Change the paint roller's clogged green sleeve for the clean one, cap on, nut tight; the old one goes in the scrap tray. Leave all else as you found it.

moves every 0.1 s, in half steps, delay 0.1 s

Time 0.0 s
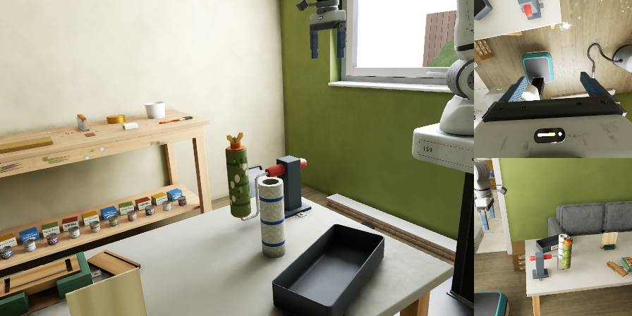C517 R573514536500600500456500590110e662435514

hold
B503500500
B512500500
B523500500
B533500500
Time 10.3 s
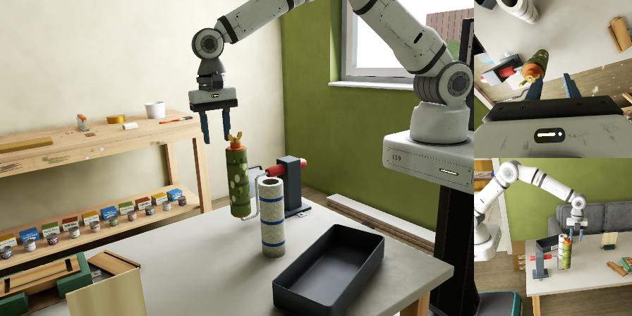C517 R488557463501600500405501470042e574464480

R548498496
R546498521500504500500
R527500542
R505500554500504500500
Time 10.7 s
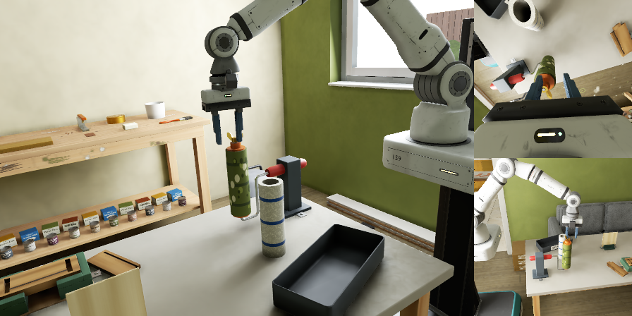C517 R496557463500600500404500472042e580458482

R480500554
R465500544500502500500
R453500519501502498500
R452500492501504498500
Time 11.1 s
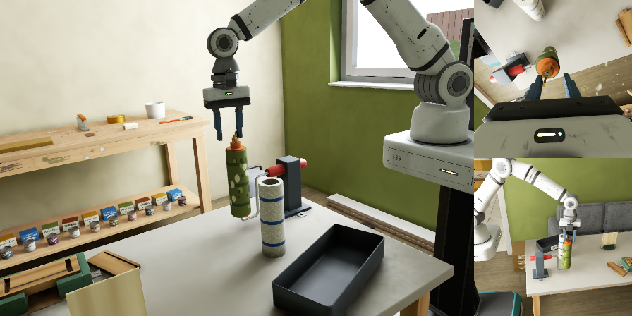C517 R493557473500600499403500474042e576461485

R465500467
R486500452501504503500
R508498445
R525498449499504502500
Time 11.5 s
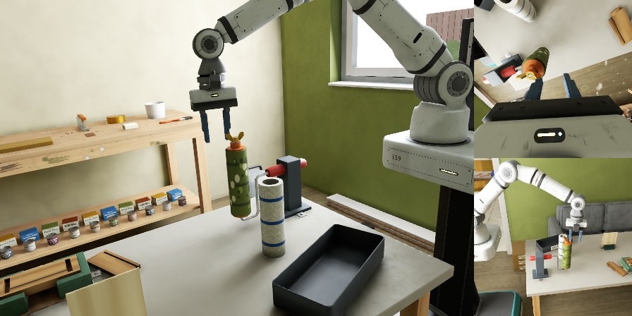C517 R487557467500600500403500476042e573464481

R540500469
R550500498500504500500
R543498526
R526498544498504499500
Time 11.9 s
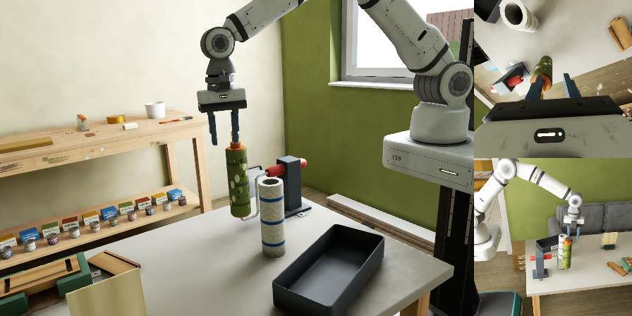C517 R494557462499600500402499478041e579459481

R504500555
R488500557501504498500
R468500541
R453500516500502500500
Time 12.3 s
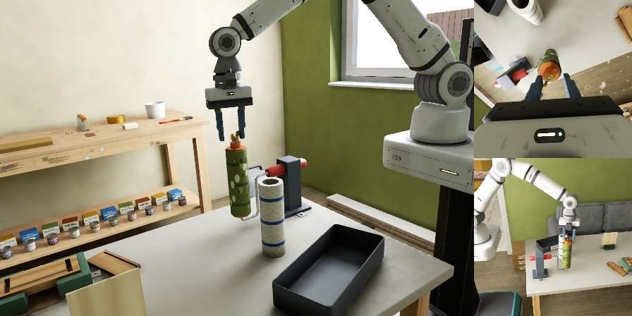C517 R495557472500600500402500481042e578459485

R453500488500504500500
R463500465
R484500448
R504500445500502500500
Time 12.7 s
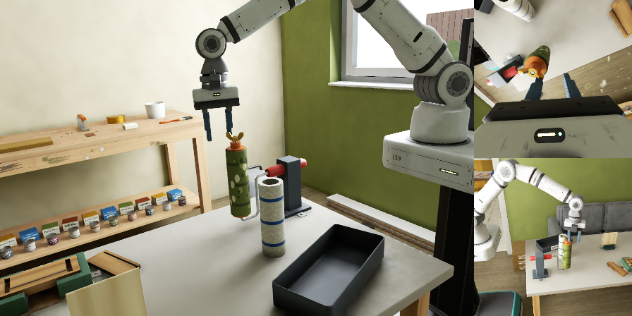C517 R487557469500600500402500482042e573465482

R527500456499504502500
R544500474499504502500
R551498503500504500500
R544498525
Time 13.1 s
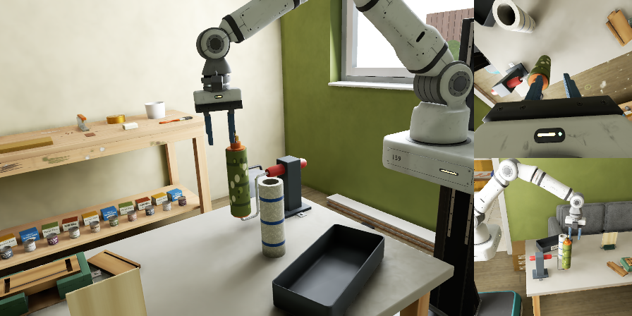C517 R492557462500600500401500484041e577461480

R526498544500504500500
R505498554500504500500
R481498553
R463500540501502498500
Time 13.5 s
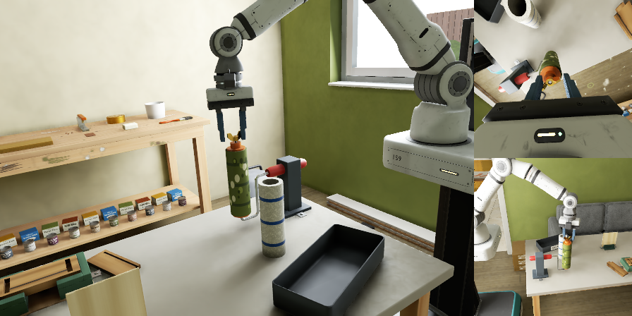C517 R496557470500600500401500487042e579458485

R452502514500502500500
R452500489500504500500
R467500466
R489500449500504500500
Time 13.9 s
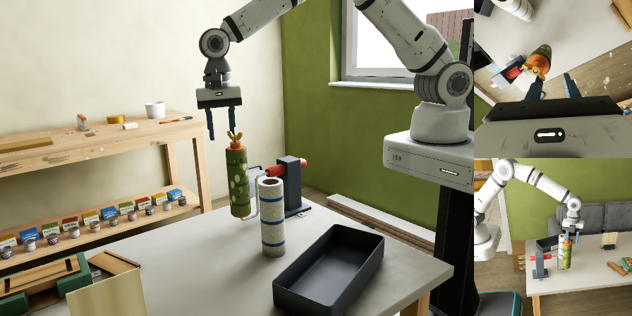C517 R487557472500600500401500489042e573464484

R513500446
R526498455
R541500479500504500500
R549498502
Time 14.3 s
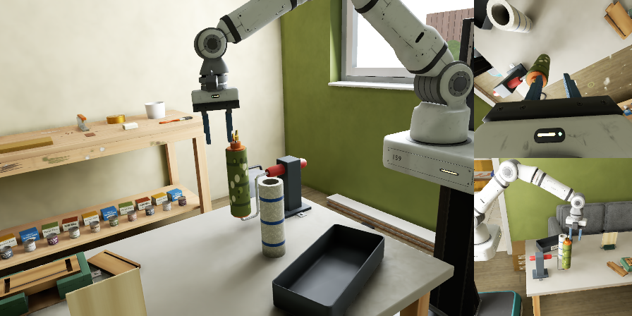C517 R490557462500600500400500490042e575462480

R539498529500504500500
R521498543
R513500535500502500500
R512500515
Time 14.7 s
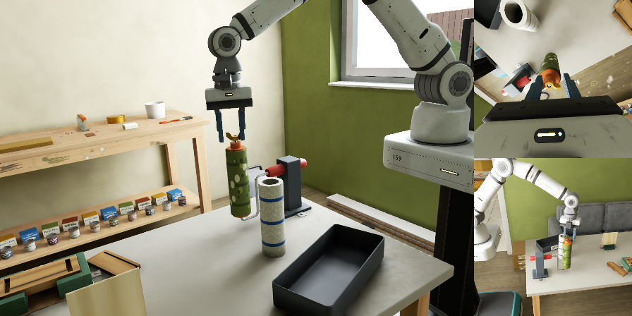C517 R496557468500600500400500493042e580458483

R511500502
hold
hold
R500498500500500500460
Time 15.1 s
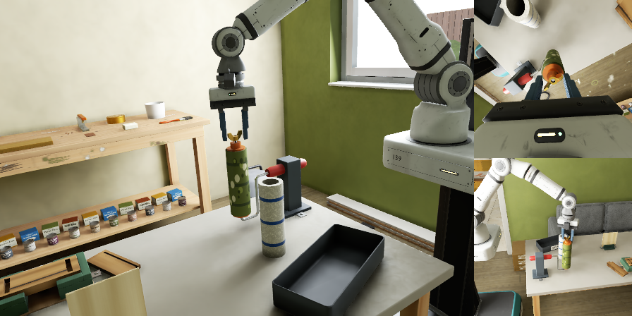C517 R498557469500600500400500493042e581457483

R500498500500500500460
R500500500500500500461
R500500500
hold
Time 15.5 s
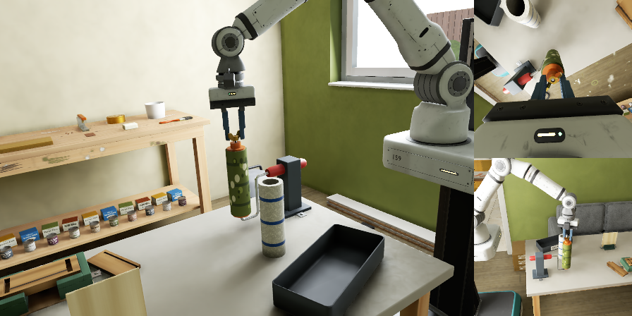C517 R498557469500600500400500493018e581457483

hold
hold
R500496500
R500492500
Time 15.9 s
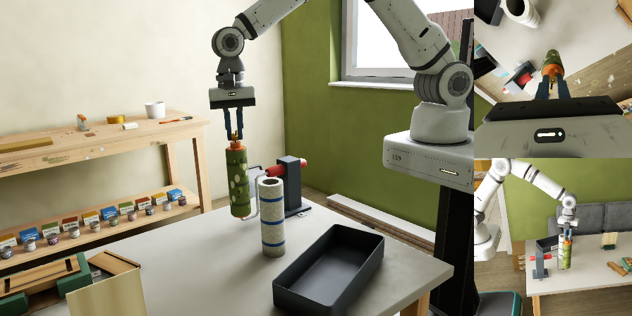C517 R498557469500600500400500493016e581457483

R500492500
hold
hold
hold
R501484498
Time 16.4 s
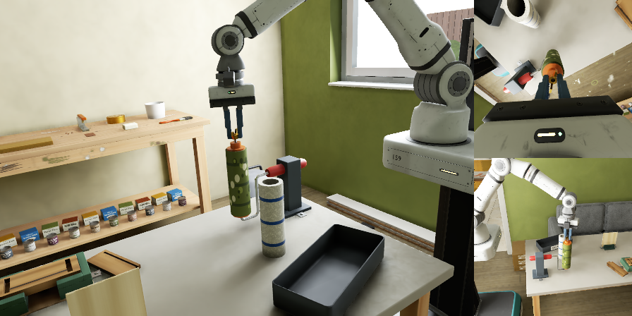C517 R498556469500600500400500493016e581457483

R499470494
R494480474500502500500
R488510451
R482544427500504500500
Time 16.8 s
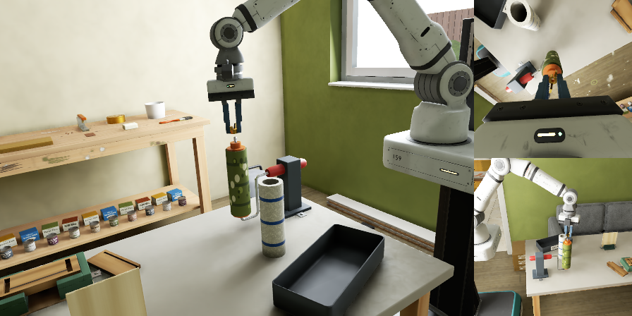C517 R497553464500600500400500494016e580458481

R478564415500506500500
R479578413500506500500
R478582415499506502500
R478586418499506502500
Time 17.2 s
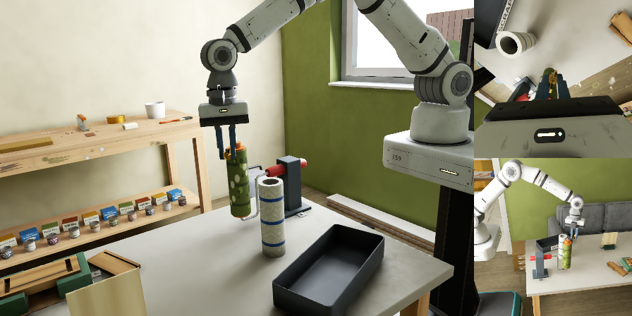C517 R492568447500600500400500498016e572468472

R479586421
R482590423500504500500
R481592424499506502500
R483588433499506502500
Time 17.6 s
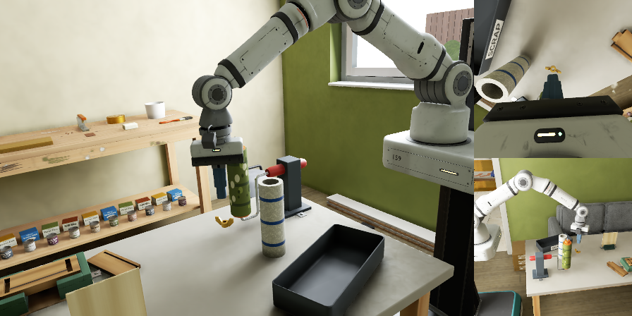C517 R488587431500600501400500502000e564484462

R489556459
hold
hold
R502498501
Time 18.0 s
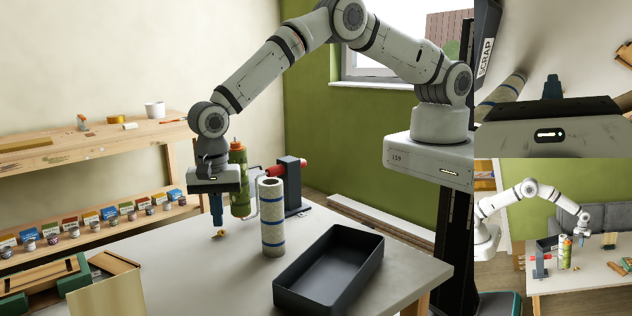C517 R486594426500600500400500503000e562490458

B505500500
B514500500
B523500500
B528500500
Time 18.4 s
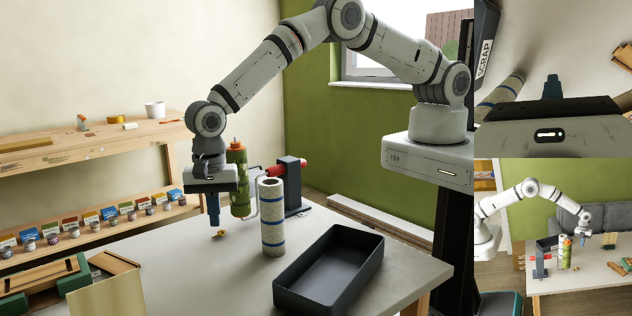C517 R482594423500600500400500503000e557490456

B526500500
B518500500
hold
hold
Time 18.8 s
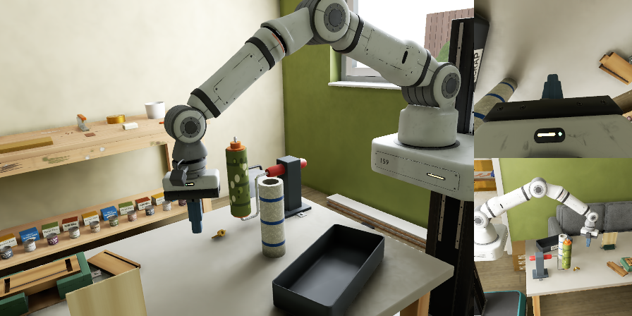C517 R475594420500600500400500503000e550490453

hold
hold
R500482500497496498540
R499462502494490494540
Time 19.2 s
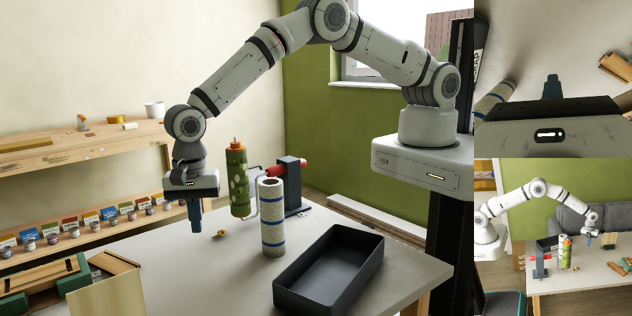C517 R475593420500600500400500503000e550490453

R491440510488482489540
R483432522484476484540
R473434540481474482540
R471448553480474484533
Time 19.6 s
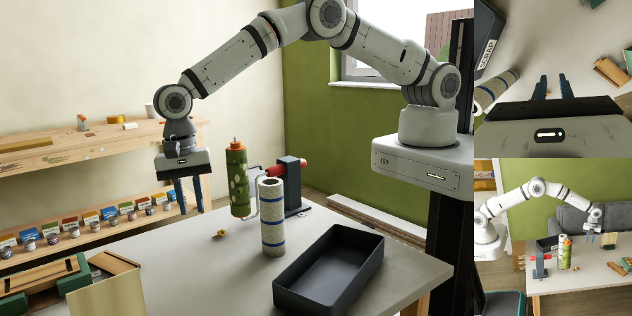C517 R472580424510599490401509487034e548489459

R475468565478474485500
R483486575478474485500
R496506577477474484500
R509522576476474486500
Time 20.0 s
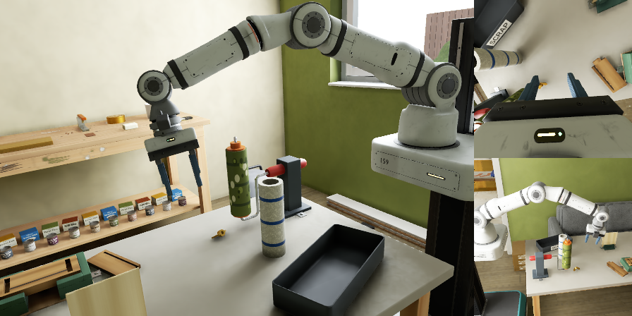C517 R469577439523595478407515467058e543494470

R521538569475474488500
R528546562475474490500
R535556552473476489500
R536562543473476489500
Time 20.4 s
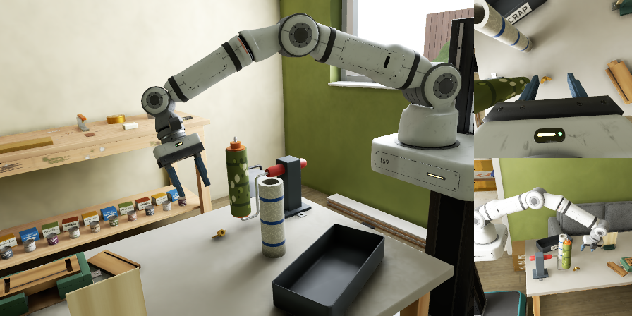C517 R474586451535587466415514448058e539498479

R535568533472476491500
R531572526471478493500
R527576518471478493500
R521576512473480494500
